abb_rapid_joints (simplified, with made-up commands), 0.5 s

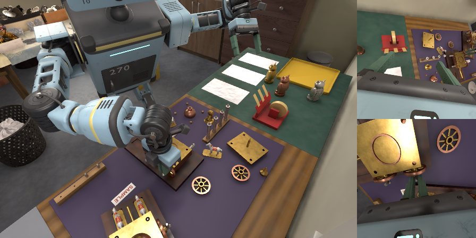R joints 119 17 -86 69 86 -92 -56, 616 -100 857, 1 -1 -100, 95 31 0, 9. L joints 16 83 49 132 -90 80 -140, 439 390 1047, 64 -17 -75, -6 -98 18, 110. Torso joints 339. Base. Camera 929 -213 1399, -62 35 -70, 52 86 -3
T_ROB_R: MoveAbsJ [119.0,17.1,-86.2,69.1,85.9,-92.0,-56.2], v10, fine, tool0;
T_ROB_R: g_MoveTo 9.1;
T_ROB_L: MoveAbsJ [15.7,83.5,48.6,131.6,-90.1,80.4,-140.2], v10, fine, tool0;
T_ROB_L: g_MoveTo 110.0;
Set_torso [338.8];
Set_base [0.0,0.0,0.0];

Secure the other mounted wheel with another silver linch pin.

T_ROB_R: MoveAbsJ [118.2,17.1,-86.4,69.0,85.3,-91.3,-56.3], v20, fine, tool0;
T_ROB_R: g_MoveTo 0.0;
Set_base [0.0,-0.2,0.0];
